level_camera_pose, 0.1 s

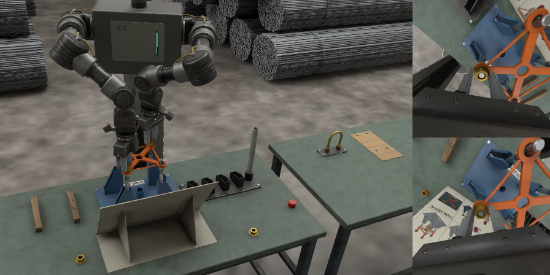R -235 991 1332, 0 100 0, 28 0 96, 34. L -165 990 1516, 0 100 0, -56 0 -83, 34. Base. Camera 1230, 4 54 84, 100 -7 0
R441748583500600500528500596034 L459747629500600500444500417034 B500500500

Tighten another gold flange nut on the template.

R441748583500600500478500598034 L459747629500600500492500400034
